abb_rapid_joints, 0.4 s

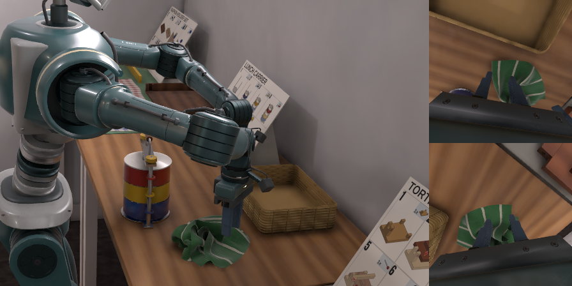R joints 92 58 -113 118 -100 70 -73, 383 -245 945, 0 0 -100, -71 -70 0, 37. L joints 82 2 -99 77 85 -80 80, 444 -63 948, -1 0 -100, 6 -100 -1, 36. Torso joints 482. Base. Camera -156 -1522 1668, 33 88 -35, 94 -32 8
T_ROB_R: MoveAbsJ [92.1,58.2,-113.3,118.1,-99.8,70.4,-73.0], vmax, fine, tool0;
T_ROB_R: g_MoveTo 37.5;
T_ROB_L: MoveAbsJ [82.3,1.5,-99.0,76.9,84.7,-79.8,80.0], vmax, fine, tool0;
T_ROB_L: g_MoveTo 36.2;
Set_torso [482.3];
Set_base [0.0,0.0,0.0];

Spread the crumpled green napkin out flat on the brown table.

T_ROB_R: MoveAbsJ [88.6,57.4,-114.4,116.6,-103.1,67.6,-70.3], vmax, fine, tool0;
T_ROB_L: MoveAbsJ [79.6,0.8,-100.2,74.6,82.7,-77.2,77.0], vmax, fine, tool0;
Set_base [-0.2,-0.2,0.0];
